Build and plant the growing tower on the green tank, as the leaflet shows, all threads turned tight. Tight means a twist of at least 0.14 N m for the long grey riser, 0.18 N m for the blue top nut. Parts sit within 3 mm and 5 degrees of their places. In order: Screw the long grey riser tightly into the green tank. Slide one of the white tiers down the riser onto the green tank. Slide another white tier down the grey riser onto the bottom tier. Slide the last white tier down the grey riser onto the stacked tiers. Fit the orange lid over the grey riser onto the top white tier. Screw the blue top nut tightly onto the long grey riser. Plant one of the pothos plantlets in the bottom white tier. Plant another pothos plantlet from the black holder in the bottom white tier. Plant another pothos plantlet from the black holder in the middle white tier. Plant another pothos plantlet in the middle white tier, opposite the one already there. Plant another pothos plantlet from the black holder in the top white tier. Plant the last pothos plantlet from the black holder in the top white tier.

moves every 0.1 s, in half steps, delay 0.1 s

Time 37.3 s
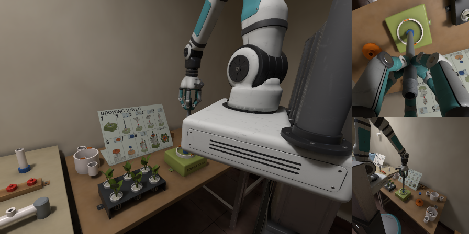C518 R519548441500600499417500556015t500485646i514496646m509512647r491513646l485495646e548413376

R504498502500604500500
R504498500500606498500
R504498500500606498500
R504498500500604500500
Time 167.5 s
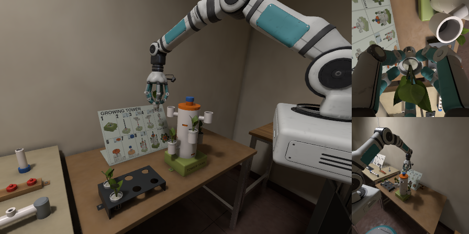C518 R479544458499599489467490406039t500473646i526492646m516522646r484522646l474492646e550446399

R609484554496448504500
R617506537496446502500
R613526518496456502500
R598536504496468502500
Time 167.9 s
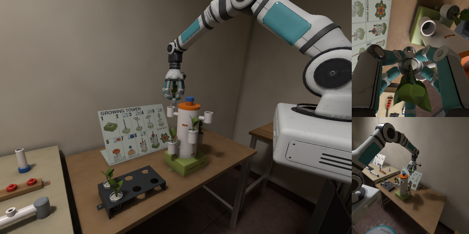C518 R503542469501599486505486401039t500473646i526492646m516522646r484522646l474492646e560442404

R567538495498482500500
R537536492
R515536490
R505534488
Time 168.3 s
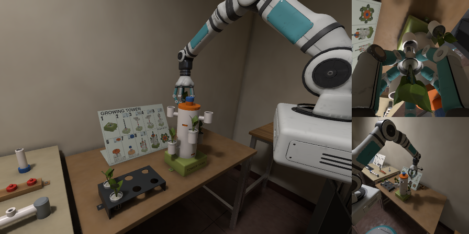C518 R515549468502599484516484403039t500473646i526492646m516522646r484522646l474492646e565439405

R501520492
hold
hold
hold
hold
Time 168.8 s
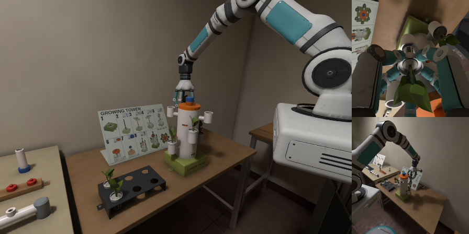C518 R515554467503599485516484402039t500473646i526492646m516522646r484522646l474492646e565440406

hold
R500498496
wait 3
R502504500
R504510500
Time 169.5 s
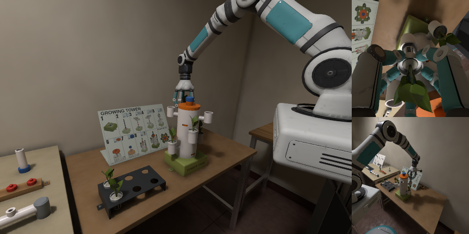C518 R515554467503599485516484402039t500473646i526492646m516522646r484522646l474492646e565440405

R504514498
R502518498
R502528496
R502538496
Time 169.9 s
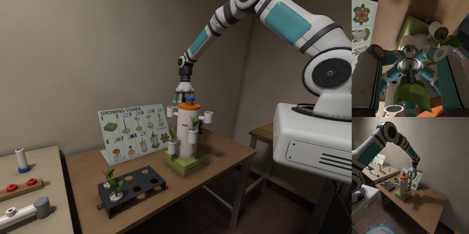C518 R515558467503599485516484402039t500473646i526492646m516522646r484522646l474492646e564441406

R502536496
R502528496t500506498i490502496m494492496r505492496l508503497
R502518496t500502499i497501499m498497499r502497499l503501499
R502510498t500499500i501500500m500501500r500501500l499500500
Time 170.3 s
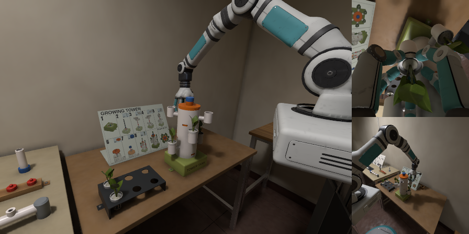C518 R515565466503599485516484402039t500473646i526492647m516522646r484522646l474492646e562444408

hold
Rt500499500i501500500m501501500r500501500
Rr499500500l499500500
Rt500497500i503499500m502502500r498502500l497499500
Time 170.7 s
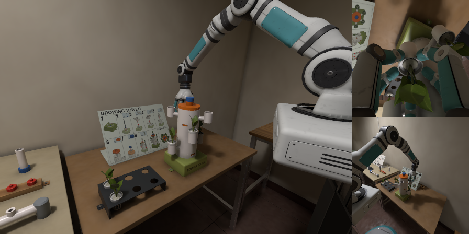C518 R515567466503599485516484402043t500471647i528491647m517524647r483524647l473491646e562445409

Rt500496500m502503500r497503500l496498500
Rt500497500i503499500r498502500l497499500
Rt500499500i501499500m501501500r500501500l499500500
R500492498t500498500i503499500m502502500r499502500l498499500
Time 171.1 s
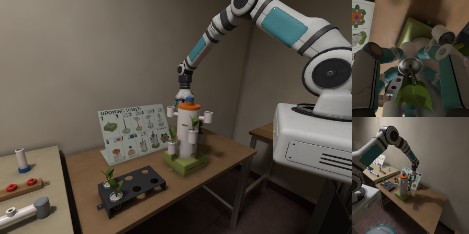C518 R515567466503599485516484402049t500468647i531491647m519526647r481526647l470490646e562445409

R500486500i501499500m501501500r499501500
R502470502t500495500i504498500m503504500r497504500l495498500
R502452504i504499500
R499426506i503499500
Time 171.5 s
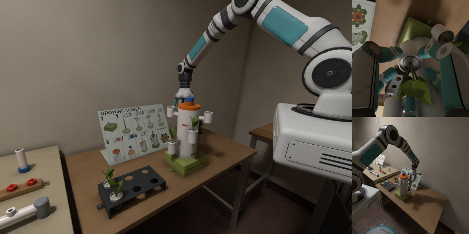C518 R515564467503599485516484402054t500465647i533489647m520528647r480528647l467489646e563444408

R499410508
R493422505502498502500
R482442496504498502500
R452448479510502505500
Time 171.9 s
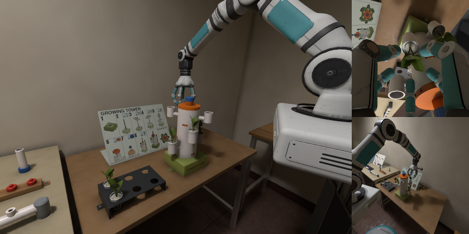C518 R514547468502599485516485402060t500462647i536489647m522530647r478531647l464488646e566438404

R426446460515506508500
R412456436519512510500
R410476416519518512500
R418502401513518511500
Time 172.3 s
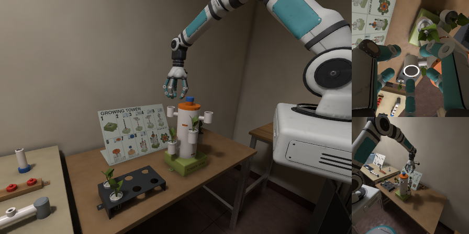C518 R500537461497600496512496401060t500462647i536488647m522530647r478531647l464488646e564432395

R429520394507516511500
R437536393503514506500
R445546392500512502500
R449554392498510500500
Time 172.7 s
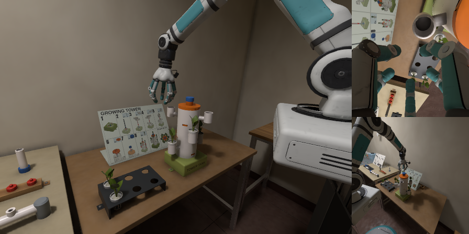C518 R483541439490599504500504400060t500462647i536488647m522530647r478531647l464488646e561428383

R453558394496508498500
R457560395494506495500
R457564395494504495500
R459566397497502494500
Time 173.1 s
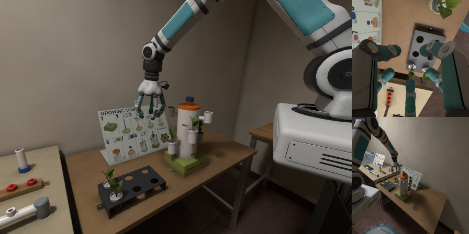C518 R472554415493600503493502400060t500462647i536488647m522530647r478531647l464488646e552432377

R461566397497502494500
R461566397496500496500
R462570399498498498500
R462570399500496498500
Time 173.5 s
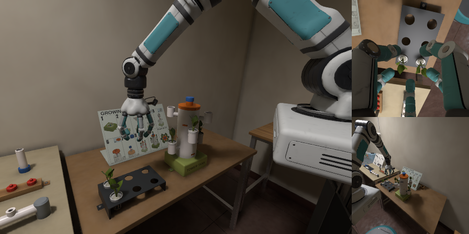C518 R463569392498600501492500400060t500462647i536488647m522530647r478531647l464488646e540440371

R462570401500494500500
R467564412498492500500
R475556429498492500500
R486542458500494500500
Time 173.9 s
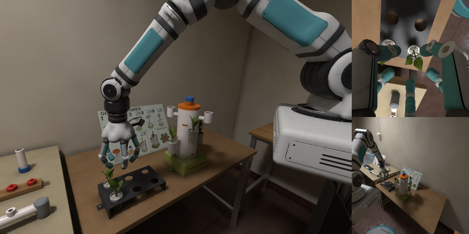C518 R455583373499600501495501400060t500462647i536488647m522530647r478531647l464488646e529452362

R496528483
R500512498
hold
hold
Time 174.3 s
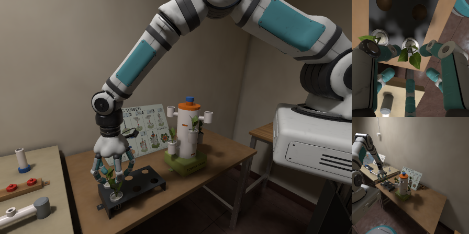C518 R452591365500600501499501400060t500462647i536488647m522530647r478531647l464488646e525457359

hold
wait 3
R504498502
hold
hold
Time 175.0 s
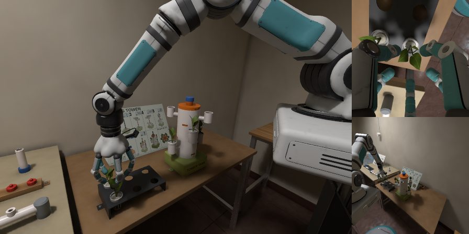C518 R452591366500600501499501400060t500462647i536488647m522530647r478531647l464488646e525457359

hold
R502514498498500500500
R500532498
R502556500
R502568500t500502500i497501500m498498500r502498500l501501500
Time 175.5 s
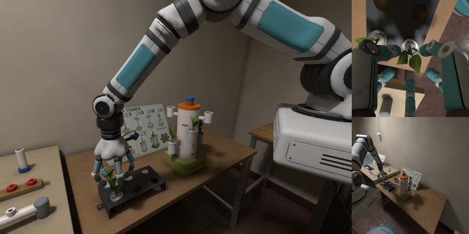C518 R452595365500600500499500400060t500462647i536488647m522530647r478531647l464488646e524460359

R504568500t500504500i496501500m497497500r503496500l504501500
R502558500t500504499i494502498m496495498r503495498l504502499
R502542500t500501500i498501500m499499500r501499500l501500500
R502526500t500503500i498501500m499498500r501498500l502501500
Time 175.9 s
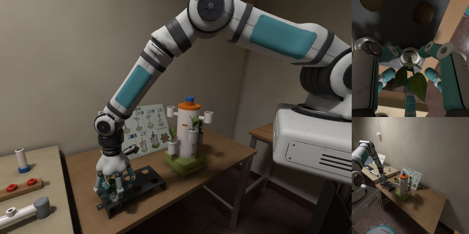C518 R452610365500600500499500400053t500466646i532490647m520528647r480528647l467489646e519470360

R502514500t500506501i496501501m497496501r503496501l505501501
R504508500t500509500i492502500m495493500r505493500l508503500
R502504500t500505500i495501500l510503500
R502502500t500503500i494502500m499498500r503495500l505502500
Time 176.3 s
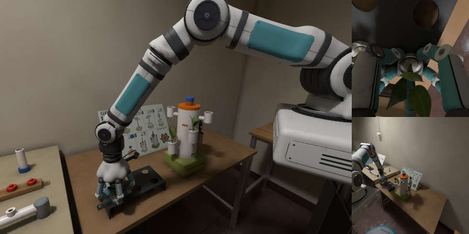C518 R452614365500600500499500400043t500471647i528491647m517524647r483524647l471491647e518474360

Rt500503499i496501499m498497499r502497499l502501499
Rt500507497i491503496m494493496r505494496l506502496
Rt500510496i487504494m492489494r508490494l511503495
Rt500510496i487505494m492488494r508489494l512504495
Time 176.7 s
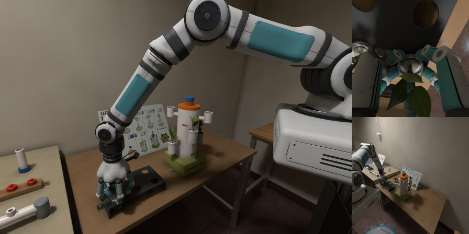C518 R452614365500600500499500400039t500473647i526491647m516523647r484522647l473491646e518474360

hold
R502496500t500509496l511503495
R502490500
R502474500
R502458500
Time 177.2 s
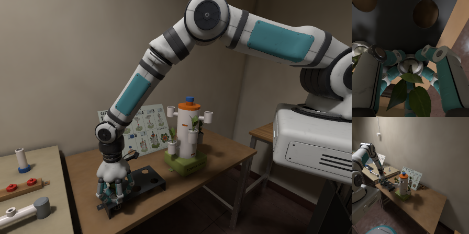C518 R452613365500600500499500400038t500473647i526491647m516523647r484522647l474492646e518473360

R504444500
R506436501
R518440504
R533444512
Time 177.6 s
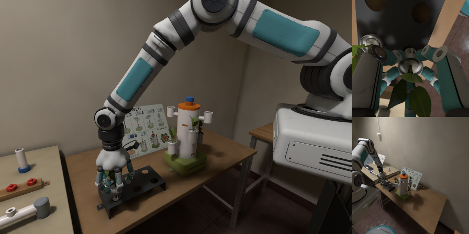C518 R452601365500600500499500400038t500473647i526491647m516523647r484522647l474492646e521465360

R547430529
R553412546
R552404560
R545406569498502498500
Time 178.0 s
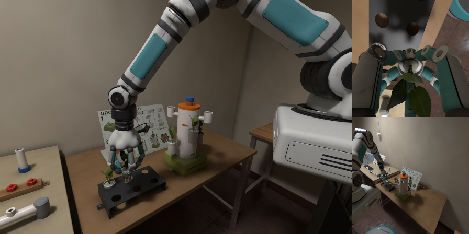C518 R462585372499600500499500400038t500473647i526491647m516523647r484522647l474492646e530450362

R538408576
R536410582
R533412586
R533416588500502498500
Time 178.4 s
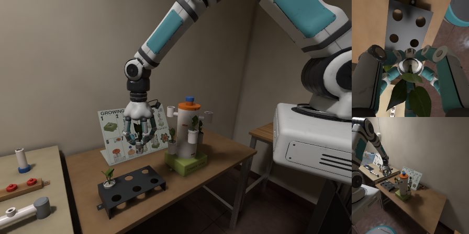C518 R469568387500600499498499400038t500473647i526491647m516523647r484522647l474492646e543437368

R531420592
R532424594500502498500
R534428596500502498500
R536430598500502498500
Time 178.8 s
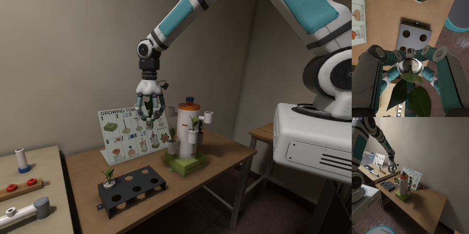C518 R477549409501600499496499400038t500473647i526491647m516523647r484522647l474492646e553430374

R540434599
R544438601500502498500
R548444602
R550450602
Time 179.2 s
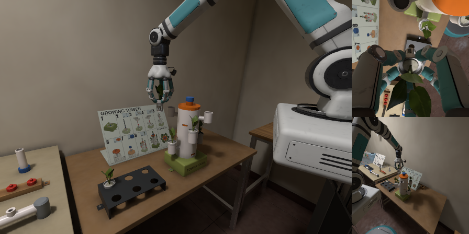C518 R485535431502600498495498400038t500473647i526491647m516523647r484522647l474492646e560428380

R551462592502502500500
R546474575
R531494546
R518512520m494489495r508490495l511502495
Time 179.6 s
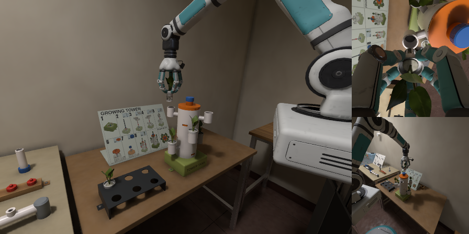C518 R495528449502600499494499400038t500473647i526491647m516523647r484522647l474492646e564428386

R510528505
R506532501
R504522498
R502506498500500500500
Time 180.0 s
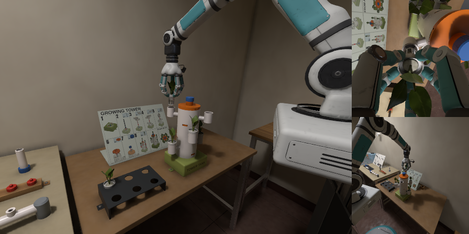C518 R496534451502600499494499400038t500473647i526491647m516522647r484522647l474492646e564429388

hold
hold
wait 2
R502502500
R502508500
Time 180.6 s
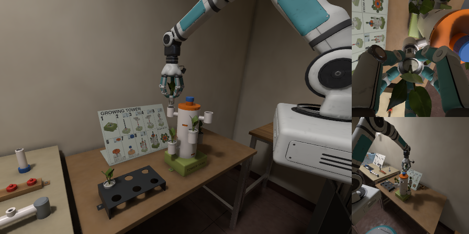C518 R496535451502600499494499400038t500473647i526491647m516522647r484522647l474492646e563429389

R502514500
R502520498
R504530498
R504538498
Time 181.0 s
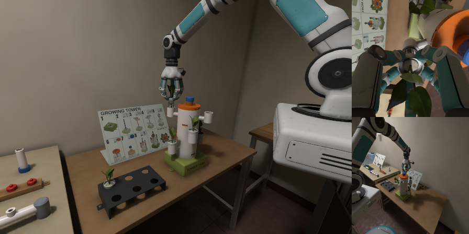C518 R496539451502600499494499400038t500473647i526491647m516522647r484522647l474492646e563430389

R504536498
R504528500t500507497i490504496m495491496r506492496l508501497
R504518498t500502499i497501499m498497499r502497499l503500499
R502510498t500499500i501500500m500501500r500501500l499500500
